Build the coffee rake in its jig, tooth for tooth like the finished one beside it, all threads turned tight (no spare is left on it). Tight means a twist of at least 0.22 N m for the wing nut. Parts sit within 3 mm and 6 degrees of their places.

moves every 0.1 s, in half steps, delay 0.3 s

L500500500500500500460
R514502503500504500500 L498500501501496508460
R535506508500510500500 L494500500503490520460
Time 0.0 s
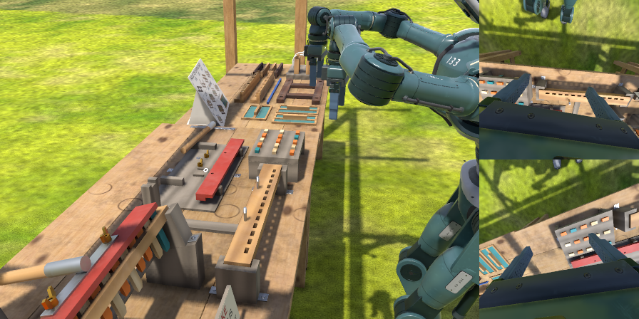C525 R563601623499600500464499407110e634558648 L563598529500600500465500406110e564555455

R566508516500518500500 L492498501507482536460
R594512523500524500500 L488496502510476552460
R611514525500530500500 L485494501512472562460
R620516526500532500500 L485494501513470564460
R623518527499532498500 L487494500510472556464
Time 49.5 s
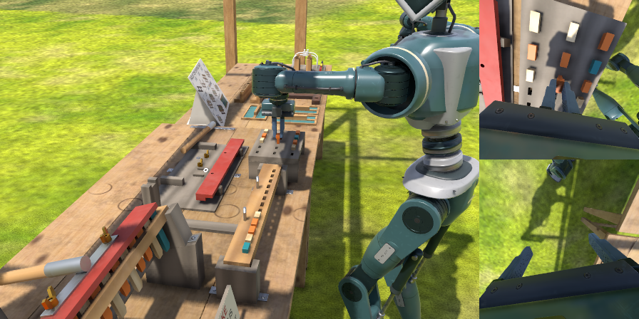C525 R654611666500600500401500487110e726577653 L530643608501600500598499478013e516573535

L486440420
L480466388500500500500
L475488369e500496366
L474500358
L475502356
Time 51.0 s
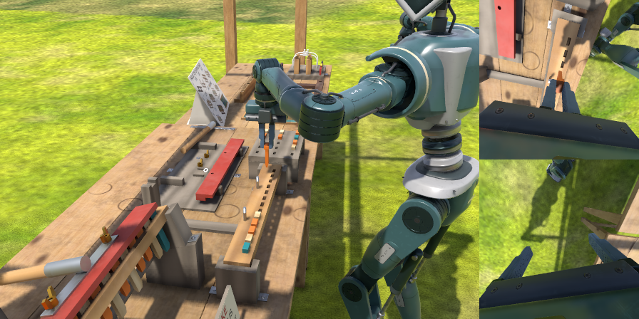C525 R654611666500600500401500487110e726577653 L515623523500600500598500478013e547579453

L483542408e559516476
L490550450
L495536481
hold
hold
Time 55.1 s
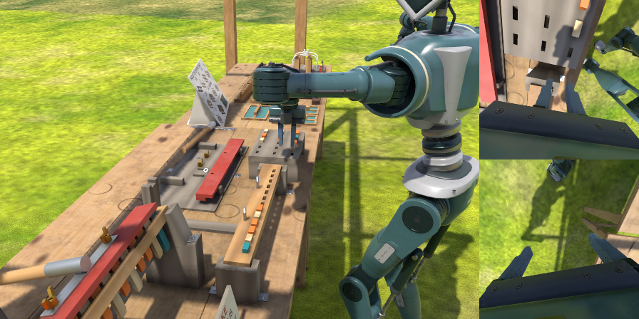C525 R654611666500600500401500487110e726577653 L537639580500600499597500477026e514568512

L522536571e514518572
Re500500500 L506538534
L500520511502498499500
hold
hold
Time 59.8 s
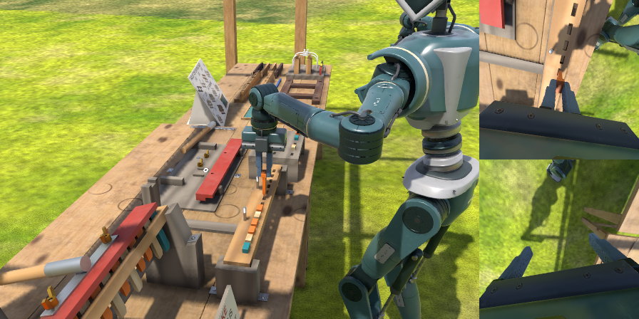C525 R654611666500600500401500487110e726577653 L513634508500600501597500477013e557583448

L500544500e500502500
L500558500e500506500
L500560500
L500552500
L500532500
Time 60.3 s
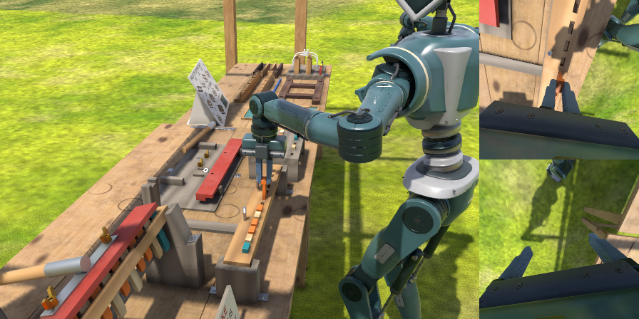C525 R654611666500600500401500487110e726577653 L513642508500600500597500477013e556583448

L500512500
hold
hold
L500500500500500500513
hold
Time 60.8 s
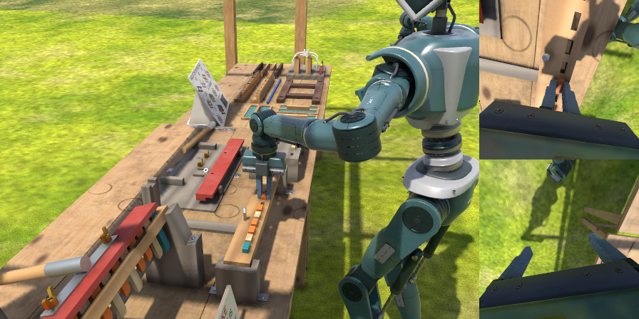C525 R654611666500600500401500487110e726577653 L513651508500600500597500477013e555582448

hold
hold
L500494500
L500480500
L503456509
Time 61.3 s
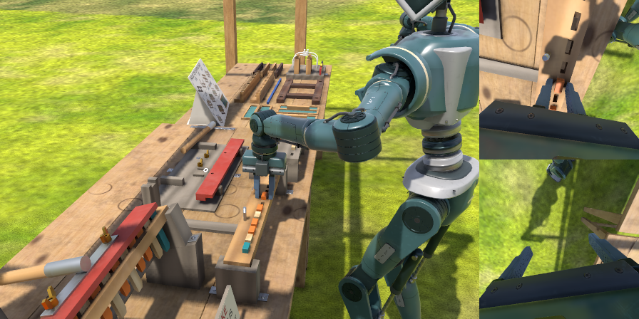C525 R654611666500600500401500487110e726577653 L513651508500600500597500477026e555582448

L510432526
L520436559
L531466595
L539494618
L541504623
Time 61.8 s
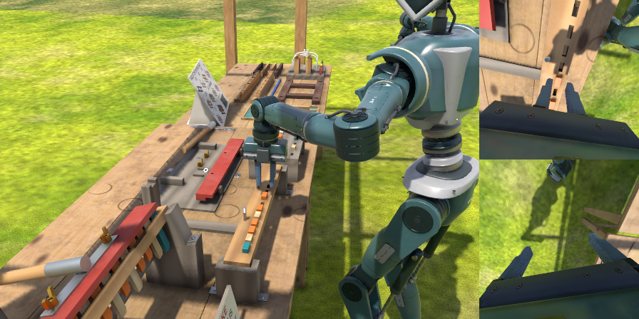C525 R655611665500600500401500487110e726577653 L515639514500600500597500477026e553581450

L542504627
L544502626e407466613
L544502625e418462624
L541502623502498499500e432466634
L542504625e446472643
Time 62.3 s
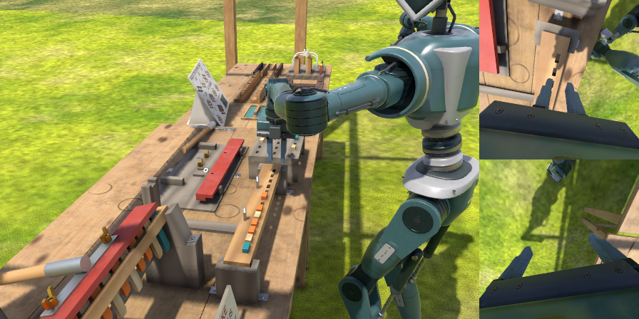C525 R654611666500600500401500487110e726577653 L526639546500600499597500477026e528573473

L542502627e461480642
L542504625
L542508621
L534518598
L520536561
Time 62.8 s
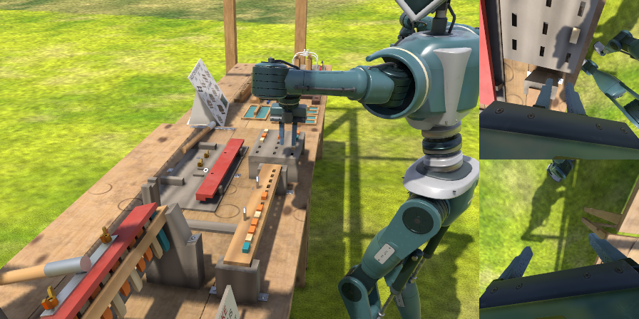C525 R654611666500600500401500487110e726577653 L537640578500600499598500478026e515566510

L508536527
L501520508
hold
hold
L499500498
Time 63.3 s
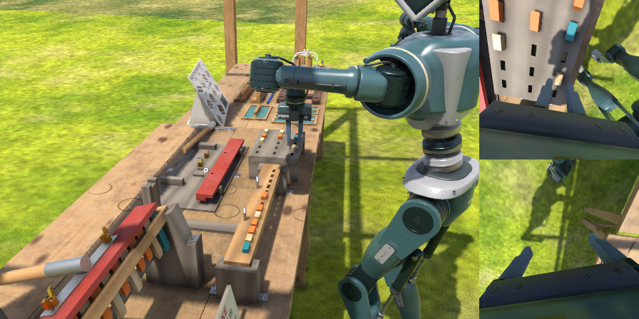C525 R654611665500600500401500487110e726577653 L542646593500600500598500478026e515570527

hold
hold
L499500498
hold
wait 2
L500512500
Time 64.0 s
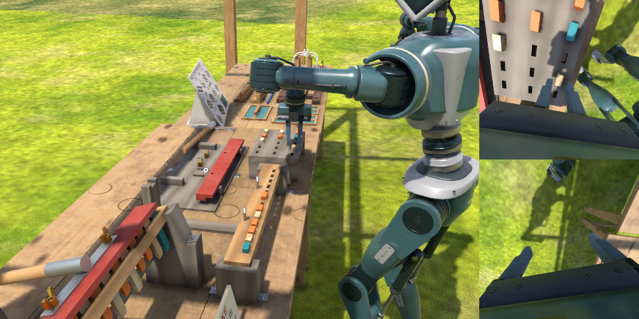C525 R654611666500600500401500487110e726577653 L542646593500600500598500478026e515570527

L501526502
L501532502
L501530502500502500481
L500518500
L500506500500500500500
hold
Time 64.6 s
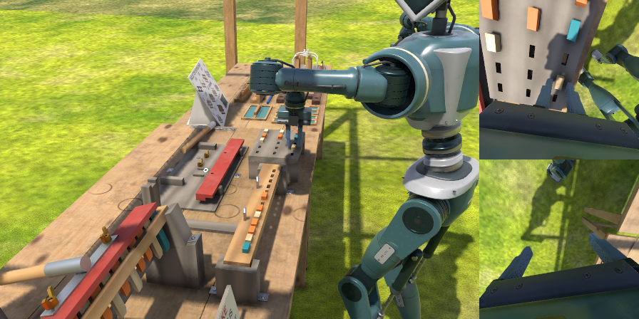C525 R654611666500600500401500487110e726577653 L542652593500600500597500477025e515573528

hold
hold
L500496500
L500474500
L500448500
L500422500e501454487
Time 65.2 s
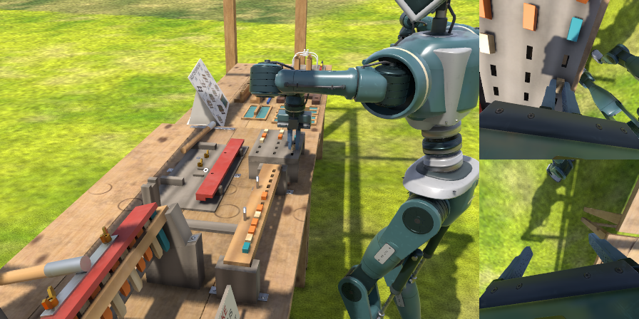C525 R654611666500600500401500487110e726577653 L542653593500600500597500477013e515573528

L499404498
L500398500
L499402492
L489418464
L476438430
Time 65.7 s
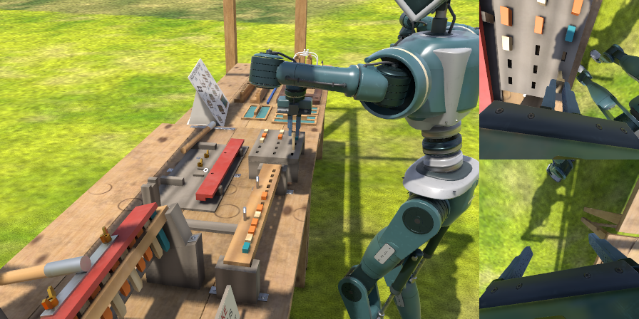C525 R654611666500600500401500487110e726577653 L542635593500600500597500478013e516563525

L463470401
L457496382e514516369
L454508374e527526358
L456508374
L456508375
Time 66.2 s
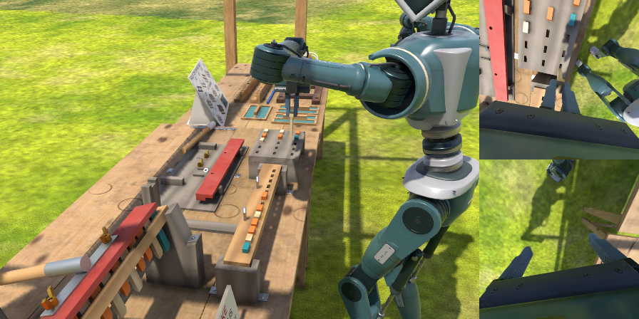C525 R654611666500600500401500487110e726577653 L536619577500600500597500478013e517560501

L456508374
L454508374
L456508374
L457512377
L458516385e581546436
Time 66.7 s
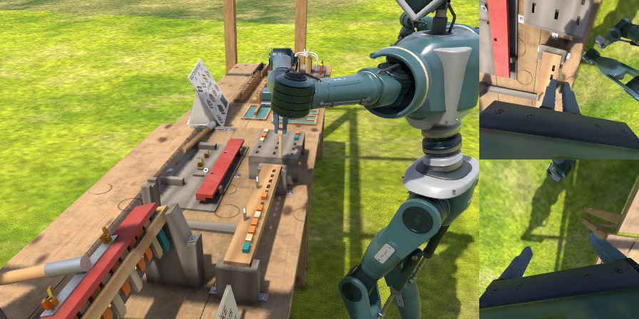C525 R654611666500600500401500487110e726577653 L525621544500600501597500477013e532573466

L470530419
L482542458
L492532484
hold
hold
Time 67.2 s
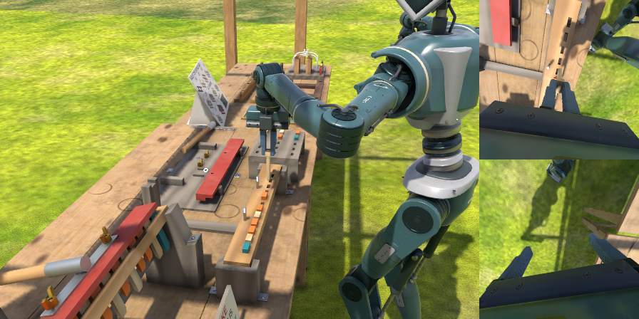C525 R654611665500600500401500487110e726577653 L516626518500600501597500477013e550582451

hold
hold
hold
L499500503
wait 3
L500506500
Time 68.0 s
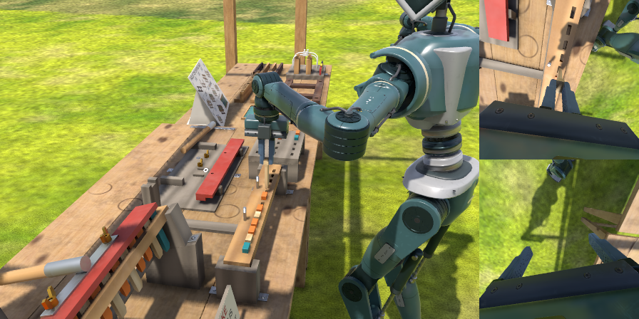C525 R654611665500600500401500487110e726577653 L515629517500600500597500477013e550582451

L500514500
L500522500
L499530498
L500554500
L500576500
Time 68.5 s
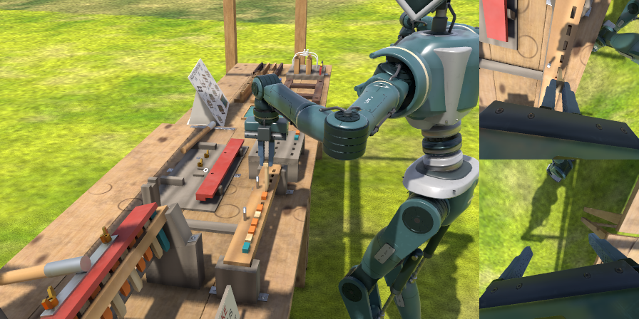C525 R654611666500600500401500487110e726577653 L515631517500600500597500477013e550582451

L500584500e495500504
L500576500e493502505
L500546500501500502500
hold
hold
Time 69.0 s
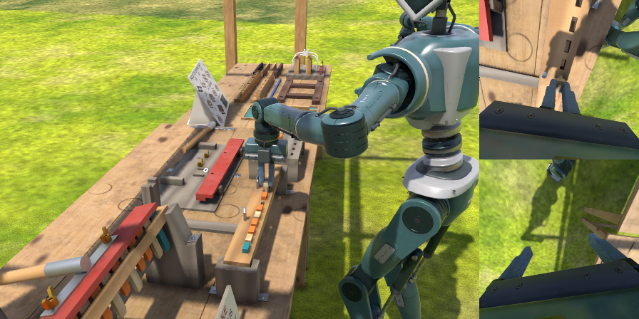C525 R654611665500600500401500487110e726577653 L515649517500600500597500477013e549581452

hold
L500502500500500500513
hold
hold
hold
L502496499
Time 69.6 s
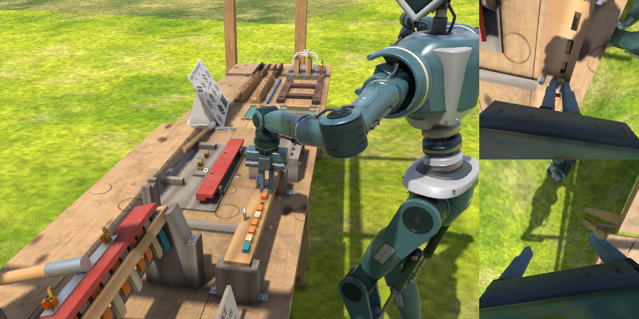C525 R654611666500600500401500487110e726577653 L515651517499600500597501477024e549581452

L502480499
L500460500
L500440500
L501428508
L507430542
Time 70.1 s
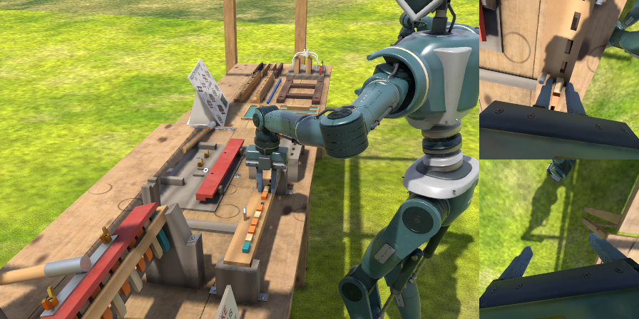C525 R654611666500600500401500487110e726577653 L515649517500600500597500477026e550581451

L513446582
L519476615
L521498633
L524510640e401452619
L525512642e412452632
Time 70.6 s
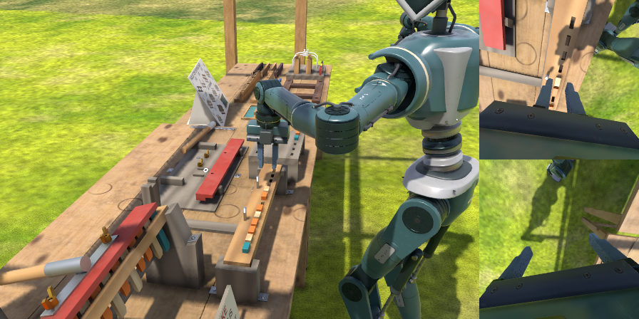C525 R654611665500600500401500487110e726577653 L517633528499600500597501477026e539577460

L524512640
L525514642
L525514642
L525512642501500497500e477486647
L525512642
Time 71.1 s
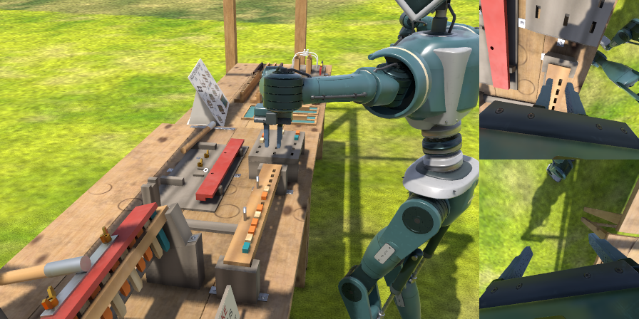C525 R654611666500600500401500487110e726577653 L523635564499600499597500477026e517566496

L522512641
L522514641
L521518633
L516534594
L507546553
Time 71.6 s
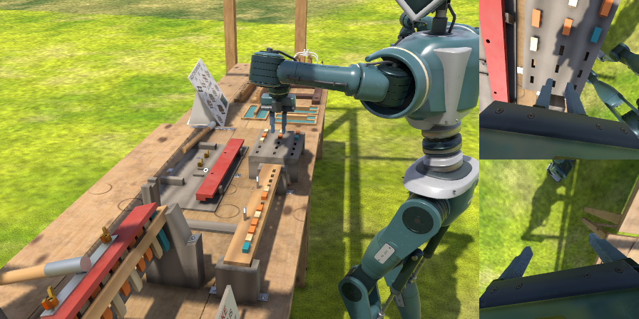C525 R654611666500600500401500487110e726577653 L530639601500600498597499477026e517566534

L499536520
hold
hold
L498500501502500499500
hold
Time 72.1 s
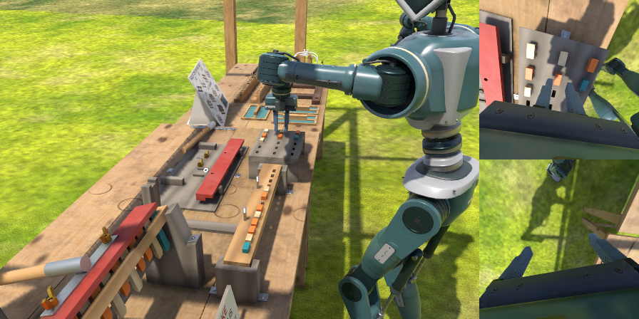C525 R654611666500600500401500487110e726577653 L533646618500600499597499477026e521571548

L498502501
L498512501
L496524501503498501500
L496530501
L497528499500500500482
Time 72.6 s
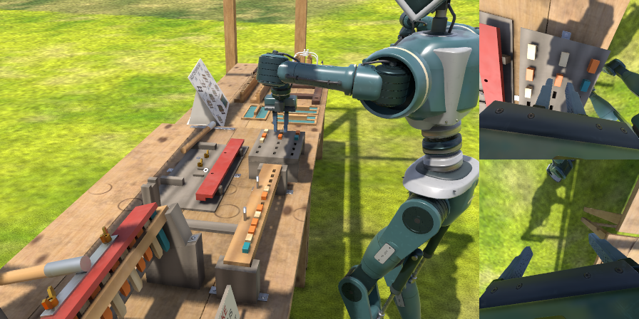C525 R654611666500600500401500487110e726577653 L533647619501600500597499477026e521572548

L500518500
L500508500500500500500
hold
L497498499
L497480499500500500495
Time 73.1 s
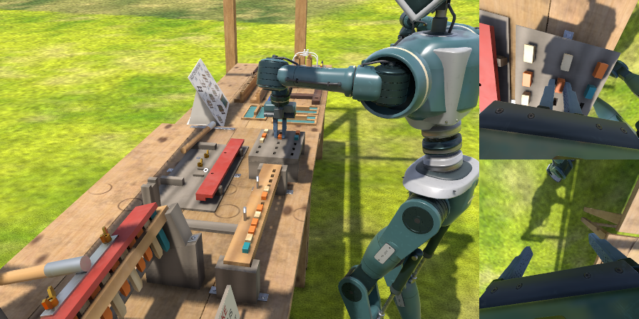C525 R655611665500600500401500487110e726577653 L532653619500600500597500478014e521575548

L498458501
L498436501
L498420501e501450491
L500414500e502452493
L500414494e501454485
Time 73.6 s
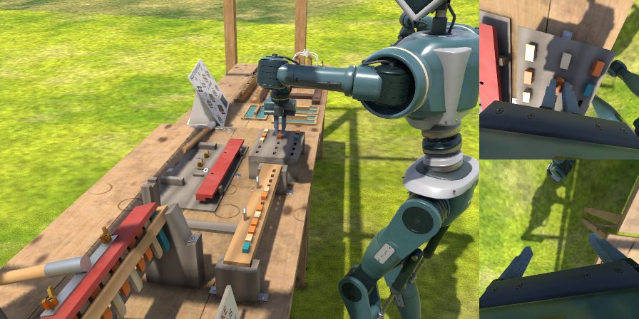C525 R654611666500600500401500487110e726577653 L532647619501600501598499478013e520571547

L495426463
L488444428
L483470395
L480494375
L478506370498500501500
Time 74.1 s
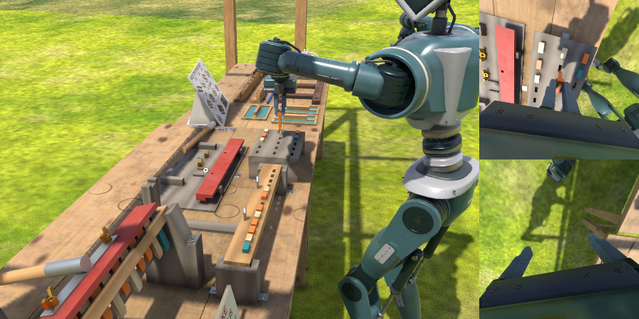C525 R655612666500600499401500487110e726577653 L531626614500600501598500478013e519560538

L478508370
L479508367
L479510367e522520364
L477508368e536526365
L477508368e549536367
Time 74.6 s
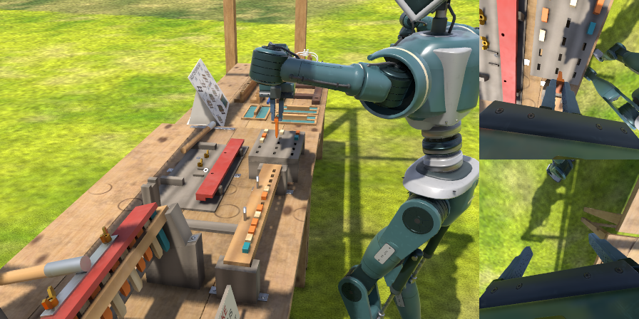C525 R654611666500600499401500487110e726577653 L526625582500600501598500478013e516562503

L478508365e564542372
L479508367
L480510371
L481516379
L486532416
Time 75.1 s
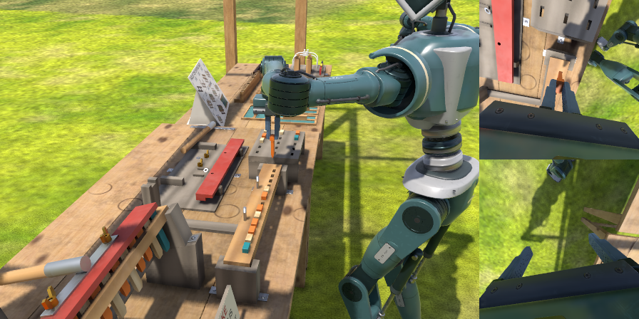C525 R654611665500600500401500487110e726577653 L520627547500600501598500478013e530572469

L490542455
L494530485
L499512496
hold
hold
